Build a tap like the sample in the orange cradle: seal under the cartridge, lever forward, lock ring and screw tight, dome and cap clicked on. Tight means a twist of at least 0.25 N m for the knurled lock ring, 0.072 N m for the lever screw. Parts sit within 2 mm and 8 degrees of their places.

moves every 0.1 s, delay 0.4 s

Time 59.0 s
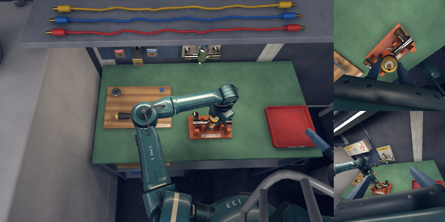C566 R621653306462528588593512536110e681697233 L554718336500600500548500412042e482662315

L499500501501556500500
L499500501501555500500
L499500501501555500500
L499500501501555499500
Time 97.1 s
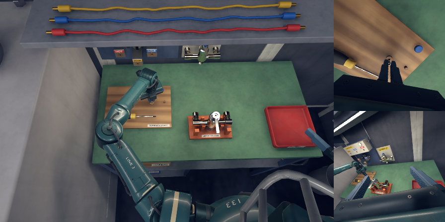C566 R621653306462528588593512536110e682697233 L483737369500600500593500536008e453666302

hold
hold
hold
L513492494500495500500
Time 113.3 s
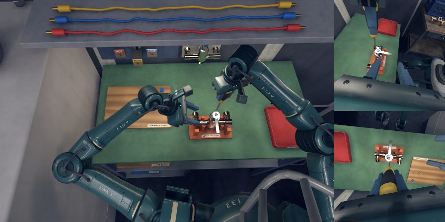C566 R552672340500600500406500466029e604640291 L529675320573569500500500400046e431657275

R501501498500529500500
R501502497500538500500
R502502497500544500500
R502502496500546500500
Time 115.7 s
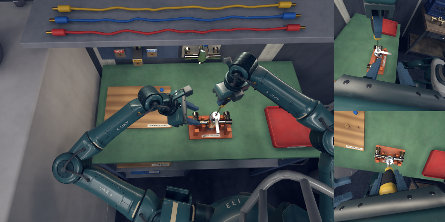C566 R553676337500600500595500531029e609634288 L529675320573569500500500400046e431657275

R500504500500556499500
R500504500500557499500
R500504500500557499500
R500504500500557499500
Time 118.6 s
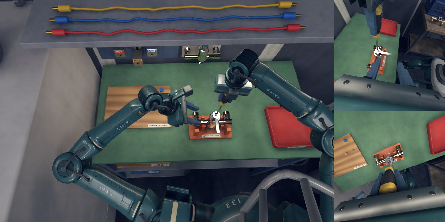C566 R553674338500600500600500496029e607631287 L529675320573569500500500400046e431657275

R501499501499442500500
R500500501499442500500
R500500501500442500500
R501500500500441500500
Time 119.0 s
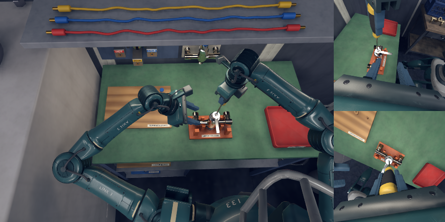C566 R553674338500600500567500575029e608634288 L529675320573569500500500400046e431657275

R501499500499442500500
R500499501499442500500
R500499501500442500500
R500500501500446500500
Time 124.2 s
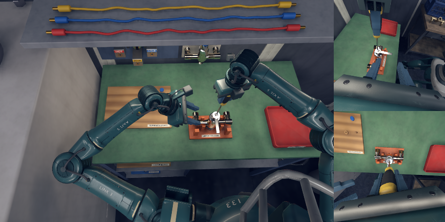C566 R553674338500600500591500540029e608632288 L529675320573569500500500400046e431657275

R500499501499441500500
R501500501499442500500
R501500500499442501500
R500499501500443501500
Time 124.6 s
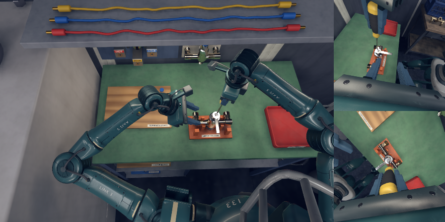C566 R554674338500600500527500596029e608635289 L529675320573569500500500400046e431657275

R501499501500442500500
R500500501500446500500
R500500500500467500500
R500500500500488500500
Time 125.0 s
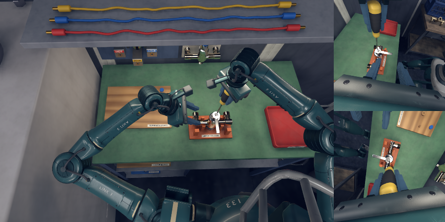C566 R554673338500600500443500582029e608637290 L529675320573569500500500400046e431657275

hold
hold
hold
hold
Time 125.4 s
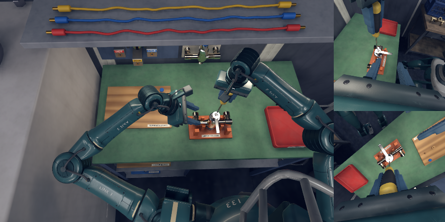C566 R554673339500600500406500534029e608639290 L529675320573569500500500400046e431657275

R499500498500497500500
R499501497500493500500
R499502497500492500500
R499502497500494500500
R499506498500496500500
R499509499500502500500
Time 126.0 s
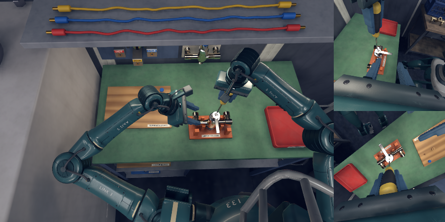C566 R554674338500600500405500531029e608639290 L529675320573569500500500400046e431657275

R500507500500523500500e501498500
R500503500500544500500
R500502500500552500500
R500502500500554500500
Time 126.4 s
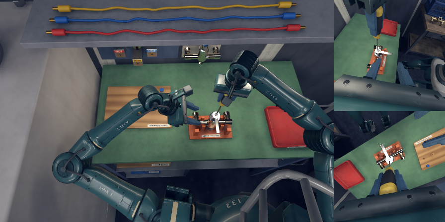C566 R553675337500600500402500522029e609640291 L529675320573569500500500400046e431657275

R501502500500555500500
R501502500500555500500
R500502500500555499500
R500502500500554499500
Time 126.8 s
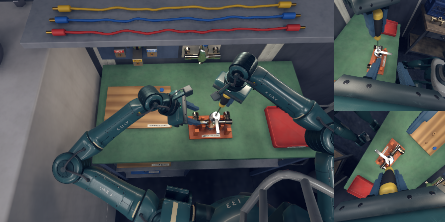C566 R553676337500600500427500569029e610638290 L529675320573569500500500400046e431657275

R500502500500555499500
R500502500500555500500
R500502500500554499500
R500502500500555499500
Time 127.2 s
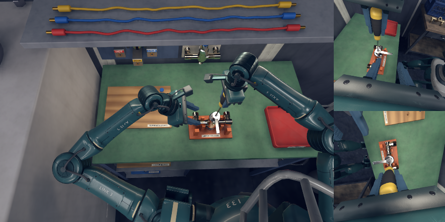C566 R553676337500600500501500600029e610637290 L529675320573569500500500400046e431657275

R500502500500556499500e499492496
R500502500500555499500
R500502500500554499500
R500502500500555499500
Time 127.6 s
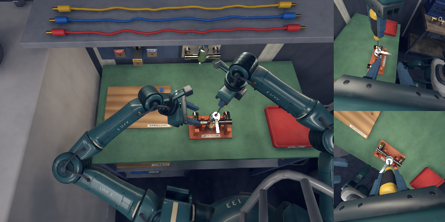C566 R553676337500600500573501568029e610635289 L529675320573569500500500400046e431657275

R500502500500555499500
R500502500500555499500
R500502500500554499500
R500502500500555499500
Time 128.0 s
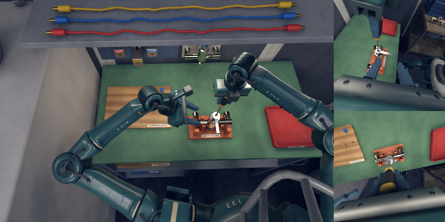C566 R553676337500600500600500492029e609632287 L529675320573569500500500400046e431657275

R500502500500555499500
R500502501500556499500
R500502501500555500500
R500501501500551500500e494491494
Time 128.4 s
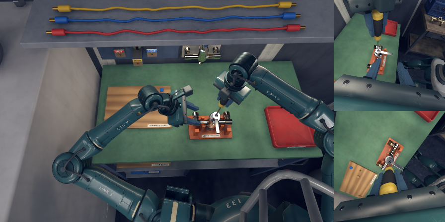C566 R553676337500600500563500422029e608629286 L529675320573569500500500400046e431657275

R500497500500532500500
R499492500500508499500
R500493500500478500500
R500497500500454500500
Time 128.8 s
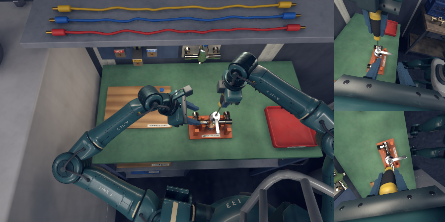C566 R553676337500600500486500401029e607626284 L529675320573569500500500400046e431657275

R501499500500444500500
R500499501500442500500
R500499500499442500500
R500500500499443500500
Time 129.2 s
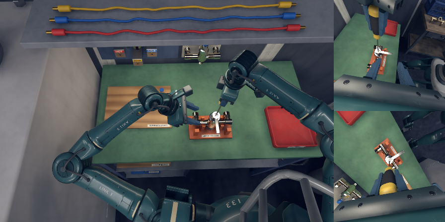C566 R553674337500600500472500404029e605625283 L529675320573569500500500400046e431657275

R501500500500443501500
R501500500500442501500
R501499501500442500500
R500499501500442500500
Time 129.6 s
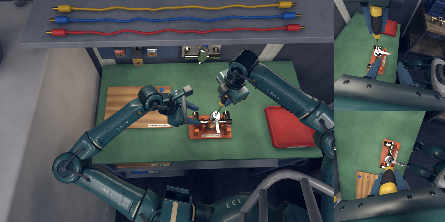C566 R553674337500600500555500417029e606628285 L529675320573569500500500400046e431657275

R500499501499442500500
R500500501499442500500
R500500500500441500500
R501500501500441501500
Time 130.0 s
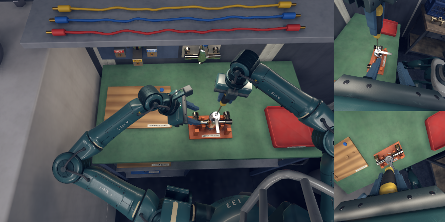C566 R553674337500600500599500488029e608631287 L529675320573569500500500400046e431657275

R501500501499442500500
R500499501499443500500
R499499501500442500500
R501500501500442500500
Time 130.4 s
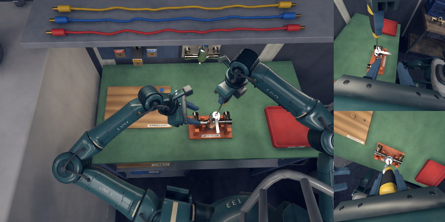C566 R553674338500600500573500569029e608634288 L529675320573569500500500400046e431657275

R501500501499442500500
R500499501499442501500
R499499501499442500500
R500499501500445500500
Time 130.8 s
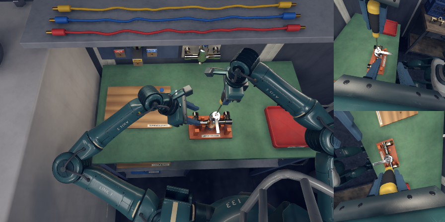C566 R554674338500600500494500600029e608636289 L529675320573569500500500400046e431657275

R500500500500466500500
R500500500500488500500
R500500500
hold
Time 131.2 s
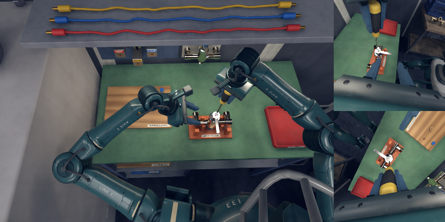C566 R554673339500600500427500568029e607638290 L529675320573569500500500400046e431657275

R500500500500499500500
R499501497500495500500e503497498
R498504494500491500500
R499507496500493500500
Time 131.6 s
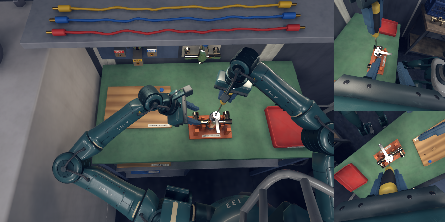C566 R554674339500600500405500532029e607639290 L529675320573569500500500400046e431657275

R500509498500501500500
R500506500500522500500
R500503500500543500500
R500502500500553500500
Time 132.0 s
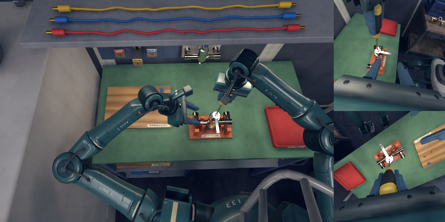C566 R553674338500600500404500527029e608638290 L529675320573569500500500400046e431657275

R500502500500555500500
R500502499500555500500
R500502499500555500500
R500502500500555500500
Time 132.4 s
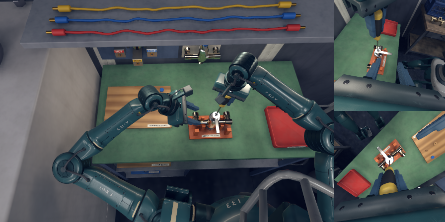C566 R553676337500600500415500553029e610639290 L529675320573569500500500400046e431657275

R500502500500555499500
R499502500500555499500
R499502500500555499500
R500502500501555500500
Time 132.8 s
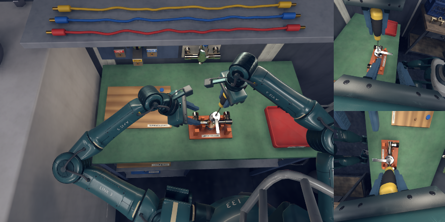C566 R553676337500600500481500598029e610637290 L529675320573569500500500400046e431657275

R500502500501555500500e500492497
R500502500500555500500
R499502501500555499500
R499502501500555499500
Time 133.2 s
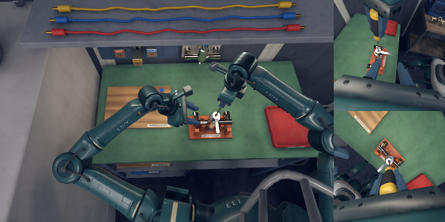C566 R553676337500600500558500581029e609635289 L529675320573569500500500400046e431657275

R500502501500555500500
R500502500500555500500
R499502500500554499500
R499502500500556499500
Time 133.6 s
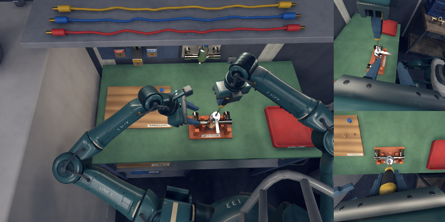C566 R553676337500600500599500513029e609632288 L529675320573569500500500400046e431657275

R500502501500555499500
R500502501500555500500
R500502500500555500500
R500502500500555499500e495491494
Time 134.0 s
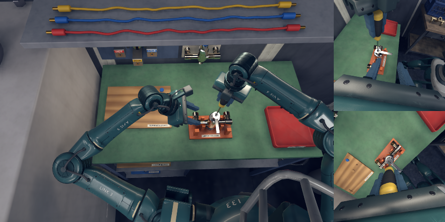C566 R553676337500600500577500436029e608630286 L529675320573569500500500400046e431657275

R500502500500551499500
R500497500500533499500
R500493500500508500500
R500493501500477500500
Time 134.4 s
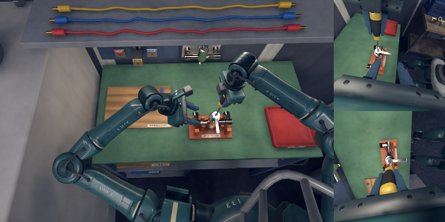C566 R553676337500600500505500400029e607627285 L529675320573569500500500400046e431657275

R500496501500454500500
R500499500500444500500
R500500500500442500500
R500500500499442500500
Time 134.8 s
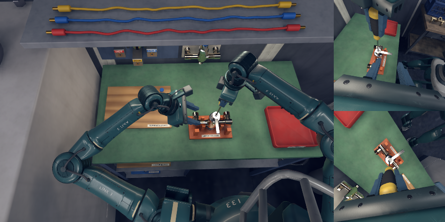C566 R553676337500600500459500409029e605625283 L529675320573569500500500400046e431657275

R500499500499442500500
R500499500500443501500
R500500500500442501500
R501500500500441500500
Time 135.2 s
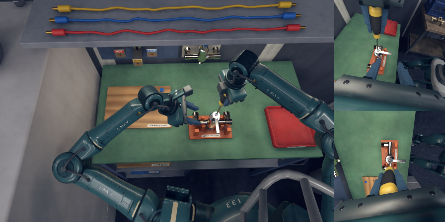C566 R553674337500600500535500406029e606627285 L529675320573569500500500400046e431657275

R501500500500442500500
R500499501499443500500
R500499501499442500500
R500500500500442500500e500503502
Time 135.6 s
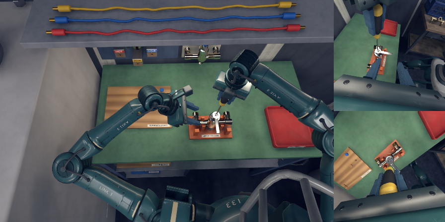C566 R553674337500600500594500466029e608631287 L529675320573569500500500400046e431657275

R501500501500441501500
R501499501500442500500
R501499501499442500500
R500500501499442500500
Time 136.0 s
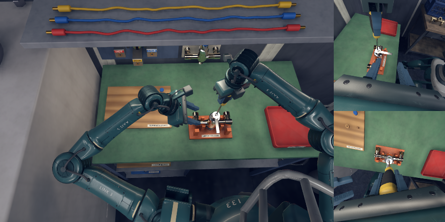C566 R553674338500600500586500550029e608634288 L529675320573569500500500400046e431657275

R500500501499443500500
R500500501500441500500
R500499501500442501500
R501499501499442500500
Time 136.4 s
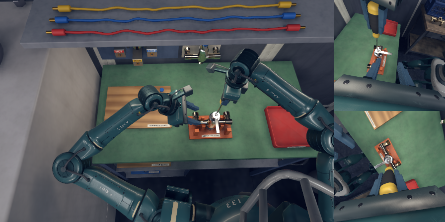C566 R554674338500600500526500596029e608635289 L529675320573569500500500400046e431657275

R501499501499446500500
R499500500500466500500
hold
R500500500500498500500
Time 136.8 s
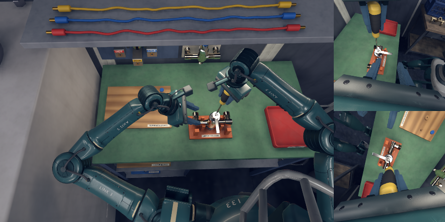C566 R554674339500600500435500576029e608638290 L529675320573569500500500400046e431657275

hold
hold
R500500499500496500500
R499501497500492500500
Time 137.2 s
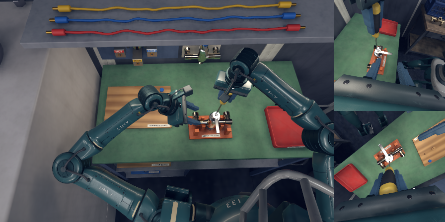C566 R554674339500600500406500533029e608639290 L529675320573569500500500400046e431657275

R499502496500491500500
R499502497500493500500
R500505498500496500500
R500509499500502500500
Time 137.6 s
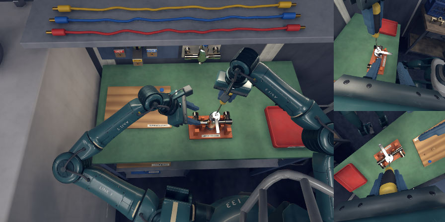C566 R554674339500600500405500530029e608639290 L529675320573569500500500400046e431657275

R500507500500523500500
R501503500500543500500e502495498
R500502500500553500500
R500502499500555500500
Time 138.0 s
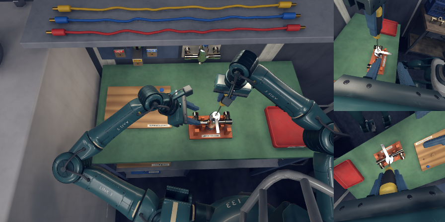C566 R553675337500600500402500520029e609639291 L529675320573569500500500400046e431657275

R500502499500555499500
R500502500500554500500
R500502500500555500500
R500502500500556500500
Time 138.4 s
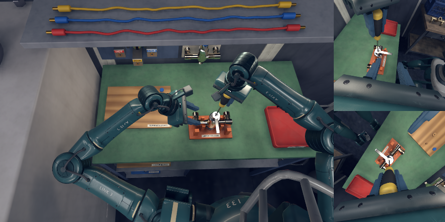C566 R553677337500600500426500568029e610638290 L529675320573569500500500400046e431657275

R500502500500555499500
R499502500500555499500
R500502500500555499500
R500502500500556499500
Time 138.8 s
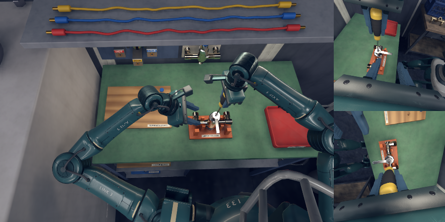C566 R553677337500600500499500600029e610636290 L529675320573569500500500400046e431657275

R500502500501555499500
R500502500501555499500
R500502500500554500500e498492496
R500502500500555500500
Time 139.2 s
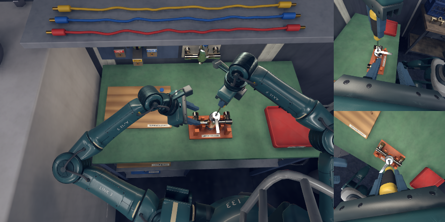C566 R553677337500600500573500568029e610635289 L529675320573569500500500400046e431657275

R499502501500555499500
R499502501500556499500
R500502501500555499500
R500502500500554499500
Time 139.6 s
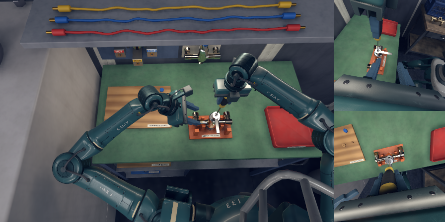C566 R553677337499600500600501493029e609632287 L529675320573569500500500400046e431657275

R500502501500555499500
R500502501500555499500
R501502501500555499500
R501501500500552500500
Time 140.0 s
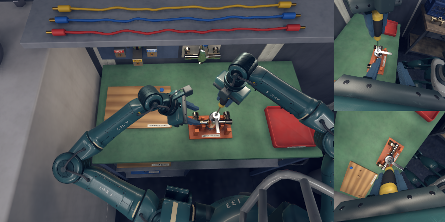C566 R553677337499600500563501422029e608629286 L529675320573569500500500400046e431657275

R501497500500533499500
R500493500500508499500
R500493500500477500500
R500496500500454500500
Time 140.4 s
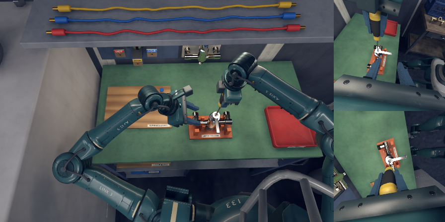C566 R553677337500600500485500401029e606626284 L529675320573569500500500400046e431657275

R500499500500444500500
R500500500500442500500e503503503
R500500500499442500500
R500499500499442500500
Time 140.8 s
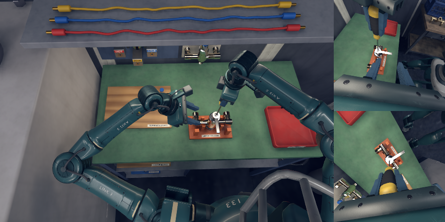C566 R553675337500600500472500404029e605625283 L529675320573569500500500400046e431657275

R500499501500443501500
R501499501500443501500
R501500500500442500500
R500500500500442500500
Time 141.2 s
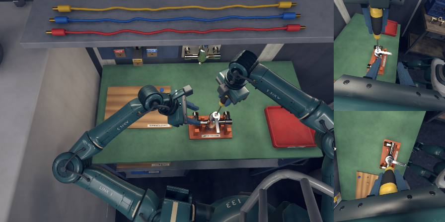C566 R553674337500600500555500416029e606628285 L529675320573569500500500400046e431657275

R500500500499442500500
R501499501499442500500
R501499501500442500500
R501499501500442501500
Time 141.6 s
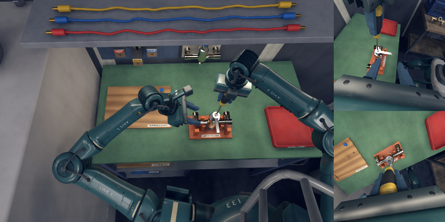C566 R553674338500600500599500488029e608631287 L529675320573569500500500400046e431657275

R501500501499443500500
R500500501499443500500
R499500501500442500500
R500500501500442500500
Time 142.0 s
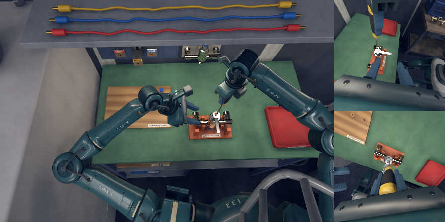C566 R554674338500600500573500569029e608634288 L529675320573569500500500400046e431657275

R501499501499442500500
R501499501499441500500
R500499501499441501500
R500500501500445500500e499500500
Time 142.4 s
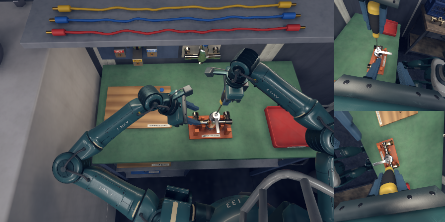C566 R554674338500600500495500600029e608636289 L529675320573569500500500400046e431657275

R500500501500466500500
hold
hold
R500500500500500500500
